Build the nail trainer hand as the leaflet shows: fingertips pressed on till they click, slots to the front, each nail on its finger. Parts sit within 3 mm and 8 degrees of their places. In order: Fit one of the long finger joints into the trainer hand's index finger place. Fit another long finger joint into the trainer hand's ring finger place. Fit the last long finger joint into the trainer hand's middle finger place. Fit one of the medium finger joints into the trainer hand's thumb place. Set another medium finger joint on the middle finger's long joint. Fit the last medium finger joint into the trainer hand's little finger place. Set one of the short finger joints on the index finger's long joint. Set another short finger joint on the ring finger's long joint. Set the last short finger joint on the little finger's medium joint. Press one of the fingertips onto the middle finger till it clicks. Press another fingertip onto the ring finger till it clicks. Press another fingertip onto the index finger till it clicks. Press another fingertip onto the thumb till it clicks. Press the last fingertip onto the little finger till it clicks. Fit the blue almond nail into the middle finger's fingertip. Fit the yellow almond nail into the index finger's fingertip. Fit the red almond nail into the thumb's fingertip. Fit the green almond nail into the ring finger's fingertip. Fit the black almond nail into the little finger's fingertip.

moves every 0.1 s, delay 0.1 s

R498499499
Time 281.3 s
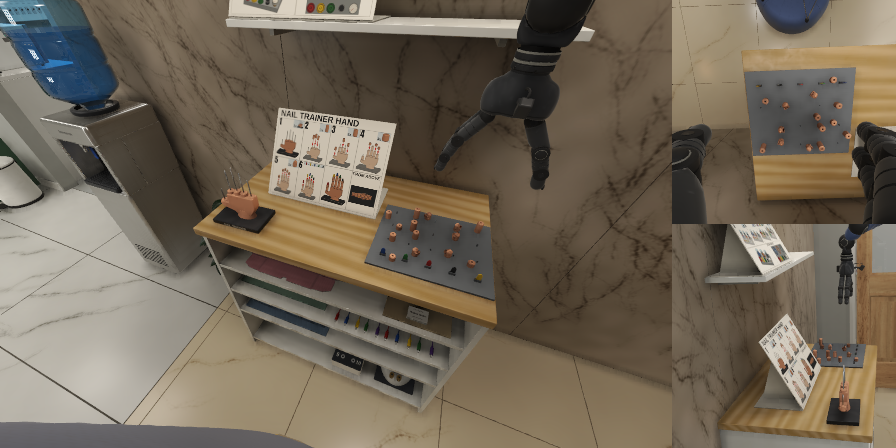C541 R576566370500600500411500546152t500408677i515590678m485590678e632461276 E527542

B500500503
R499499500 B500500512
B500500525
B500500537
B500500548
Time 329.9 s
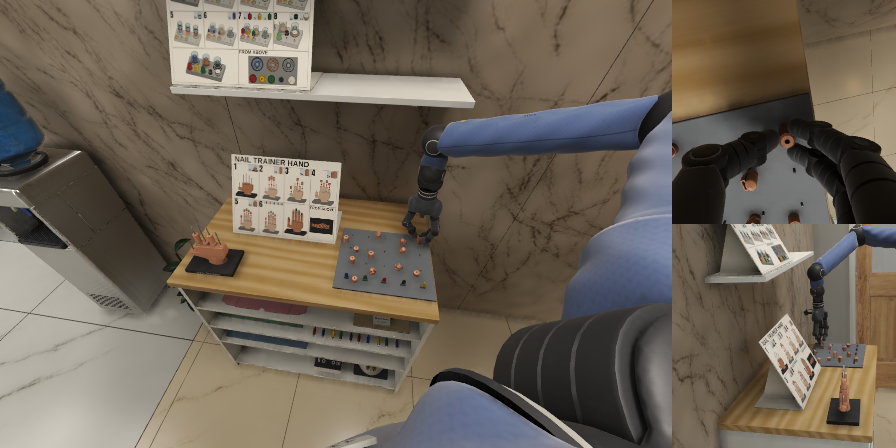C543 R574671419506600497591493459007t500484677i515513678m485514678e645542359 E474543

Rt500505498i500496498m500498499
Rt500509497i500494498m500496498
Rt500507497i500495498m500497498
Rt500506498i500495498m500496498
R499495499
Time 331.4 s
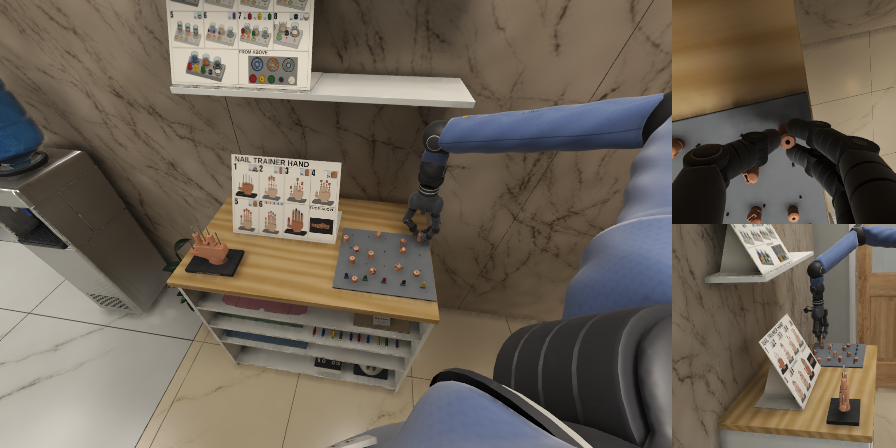C543 R574668419506600497591493459005t500486676i515512678m485513677e646541358 E474543

R482489489501504500500e494493505
R467487483498507501500
R456485480498509500500
R450486479499510500500t500507498i500494498m500494499
R448485480500511500500t500508497m500494498
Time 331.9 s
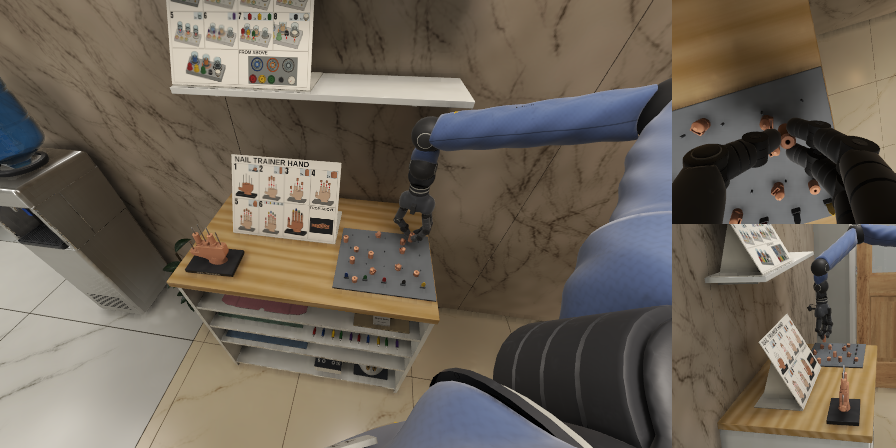C543 R562663413506600497587493451005t500486676i515512678m485513677e641538362 E474543

R448485481500511501500e470489522
R447485483500510501500e467487523
R446485485500510501500e465489523
R446485487500510501500e464491522
R446485488500511500500e462492522
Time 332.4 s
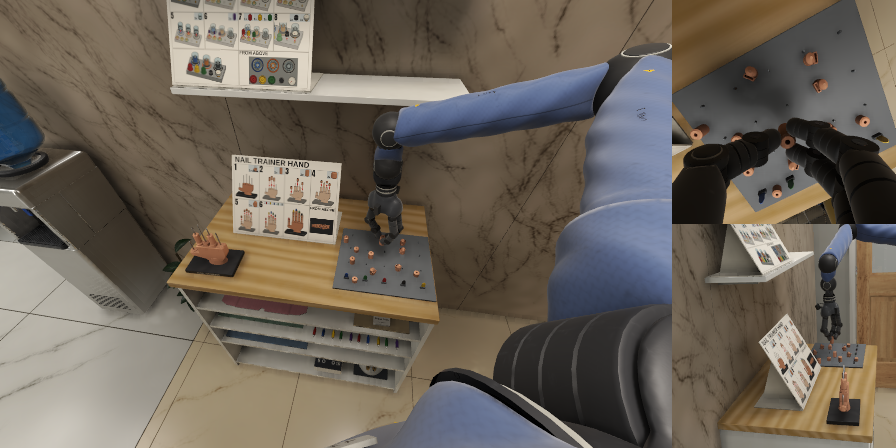C543 R531655403505600497574494433004t500486676i515512678m485513678e620531377 E474543

R446485490500511500500e460491521
R446486491499510501500e459492519
R445485492500510501500e457492518
R445485492500510500500e456492517
R444485493500510501500e452484514
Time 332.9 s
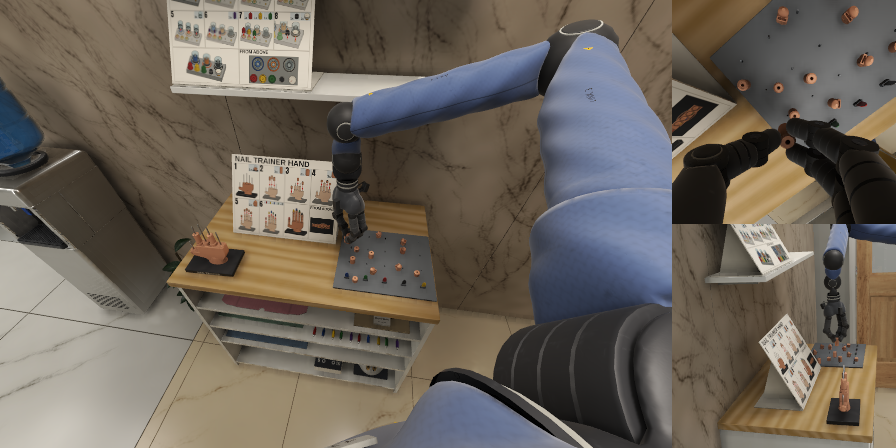C543 R505649399505600496561494421004t500486676i515512678m485513678e601526386 E474543

R445485494500511501500e450479511
R446484495500511500500e451482509
R446485496500510500500e453493509
R445486496500510501500t500506498i500495498m500495498e454496507
R445485497500511501500t500505498i500496498m500496498
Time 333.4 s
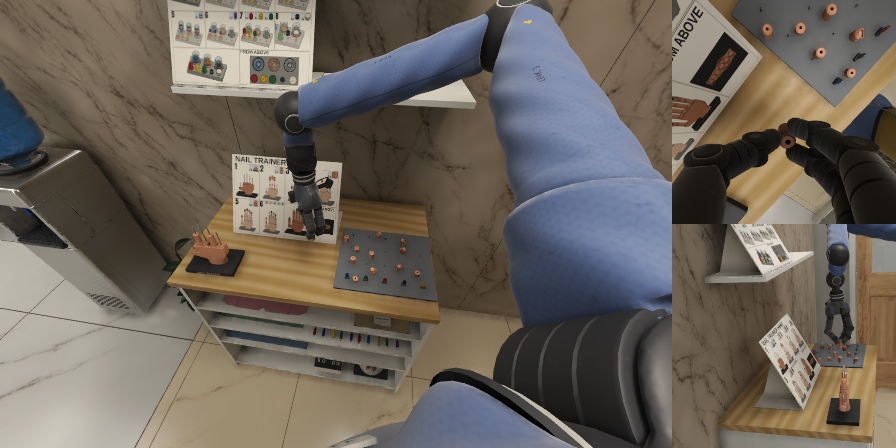C543 R473640396504600495543494410004t500486676i515512678m485513678e568517393 E474543

R445485497500510500500
R445485498501510500500e452496502
R445486498501510501500i500496499m500496499e449483496
R445485499501511501500e449483494
R445484500500511500500e451493495
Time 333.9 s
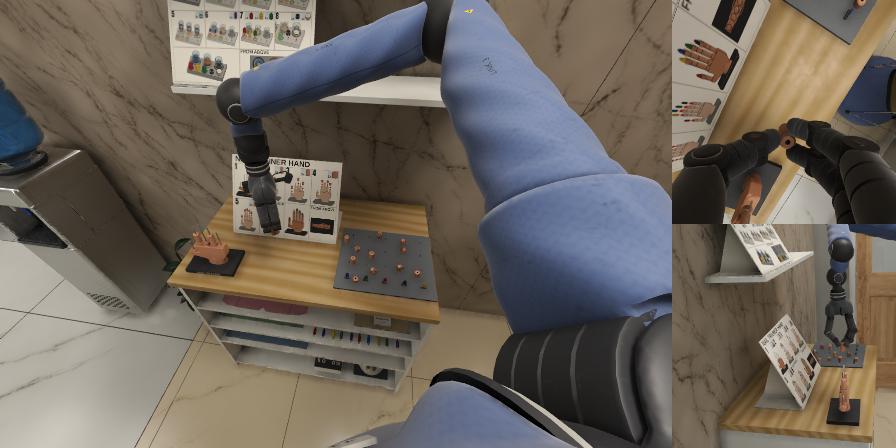C543 R446634395503600495526494404005t500486676i515512678m485513677e546512392 E474543

R445485500500510500500t500507498i500494498m500494498e452500495
R446486501501510501500e452501493
R446486500501510501500t500508497m500493498e452500491
R445485500500510500500e448490484
R445485501500511500500e446490481
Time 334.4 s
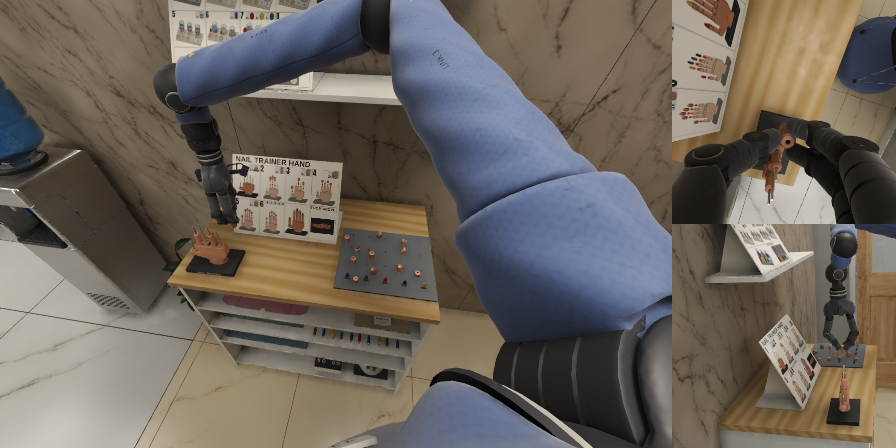C543 R414626396502600494505494400004t500486677i515512678m485513678e513507386 E474543

R447487501501510500500
R451490501501509501500
R464499501501507501500
R480506501501504501500
R492507500
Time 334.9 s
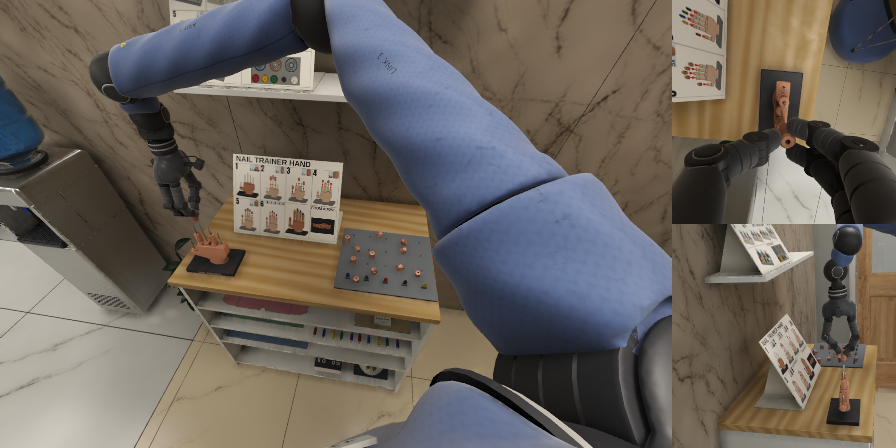C543 R391622397501600493489494401004t500486676i515512678m485513678e494509380 E474543

Rt500505498i500496498m500496498
hold
hold
Rm500495498
hold
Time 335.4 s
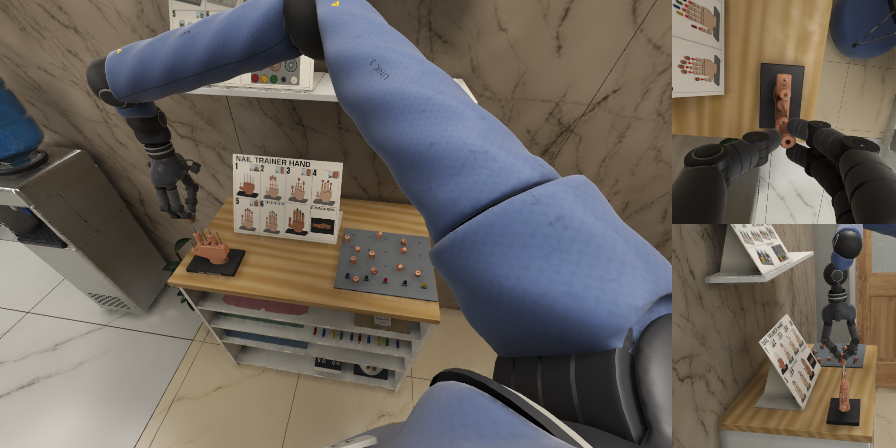C543 R389624397500600494488494401004t500486676i515512678m485513678e493510380 E474543

R500499498
hold
R500499498
R500499498
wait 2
R505499498500501500500
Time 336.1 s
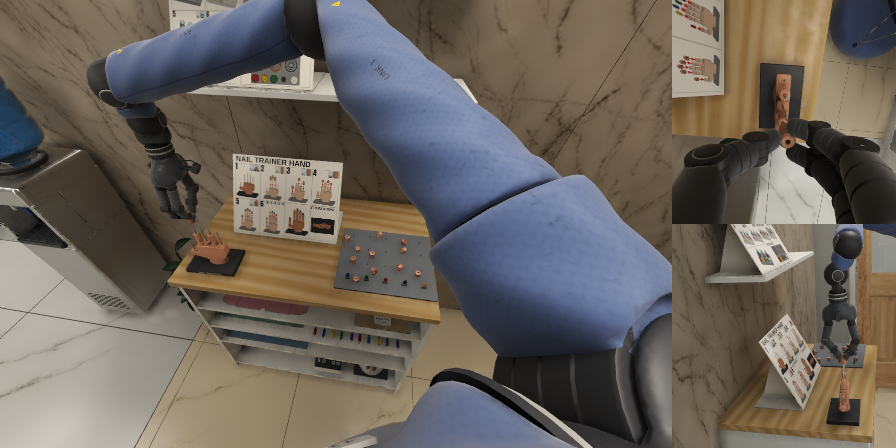C543 R389624397500600494488494401004t500486676i515512678m485513678e494510380 E474543

R510499497500501501500
R510501497
R507503497500500501500
R503504498
R500504498
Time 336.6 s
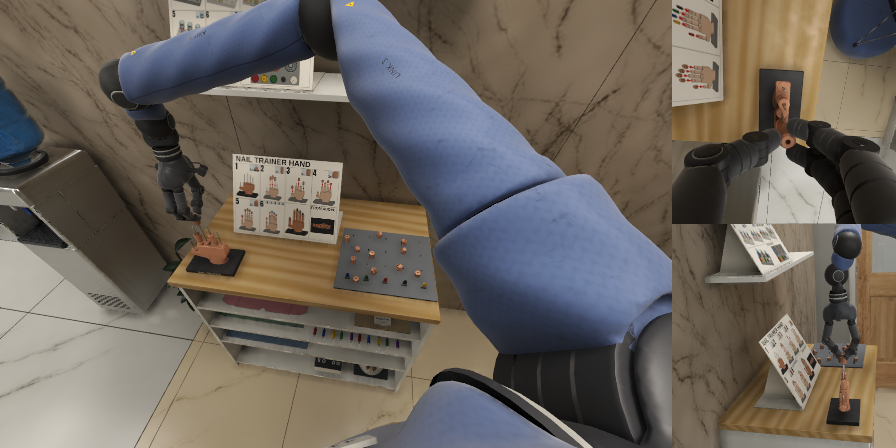C543 R393625397499600494487494401004t500486676i515512678m485513678e498510382 E474543

R499504498
R499503498
R500501498
hold
hold
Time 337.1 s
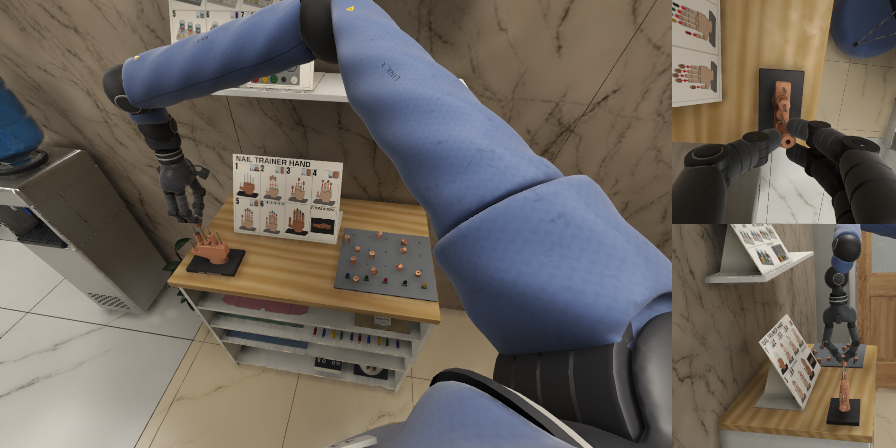C543 R394627397499600494488494401004t500486676i515512678m485513678e499511383 E474543

hold
R499508498
R499518498e495512502
R500526498e495517503
R500528499e494519503
